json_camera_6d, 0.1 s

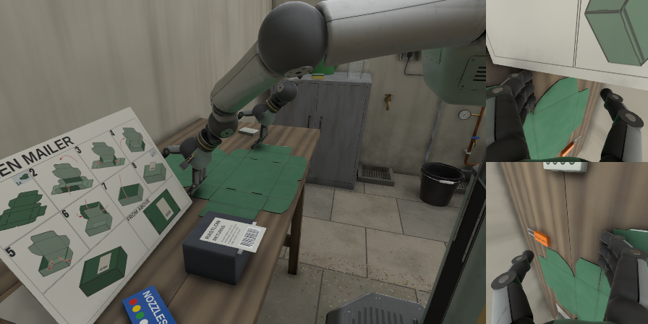R 10 -116 1191, -63 58 52, 70 71 6, 107, tips 0 -64 145, 23 59 148, 0 60 147, -23 60 148. L -195 38 870, -62 58 52, -71 -71 -6, 108, tips 0 65 145, 23 -61 147, 0 -61 147, -23 -60 147. Base. Camera 460, -1 -90 -43
{"right": {"position": [0.010, -0.116, 1.191], "rotation": [0.337, -0.398, 0.853, 0.701, 0.711, 0.055], "gripper": 0.107, "thumb": [0.000, -0.064, 0.145], "index": [0.023, 0.059, 0.148], "middle": [0.000, 0.060, 0.147], "ring": [-0.023, 0.060, 0.148]}, "left": {"position": [-0.195, 0.038, 0.870], "rotation": [-0.333, 0.405, -0.851, -0.707, -0.705, -0.059], "gripper": 0.108, "thumb": [0.000, 0.065, 0.145], "index": [0.023, -0.061, 0.147], "middle": [0.000, -0.061, 0.147], "ring": [-0.023, -0.060, 0.147]}, "base": [0.000, 0.000, 0.000]}

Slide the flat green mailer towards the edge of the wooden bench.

{"right": {"position": [0.033, -0.110, 1.185], "rotation": [0.335, -0.398, 0.854, 0.704, 0.708, 0.054], "gripper": 0.114, "thumb": [0.000, -0.064, 0.144], "index": [0.023, 0.068, 0.146], "middle": [0.000, 0.067, 0.146], "ring": [-0.023, 0.066, 0.146]}, "left": {"position": [-0.172, 0.044, 0.864], "rotation": [-0.335, 0.403, -0.852, -0.708, -0.704, -0.054], "gripper": 0.113, "thumb": [0.000, 0.064, 0.146], "index": [0.023, -0.066, 0.146], "middle": [0.000, -0.067, 0.145], "ring": [-0.023, -0.066, 0.145]}, "base": [0.000, 0.000, 0.000]}
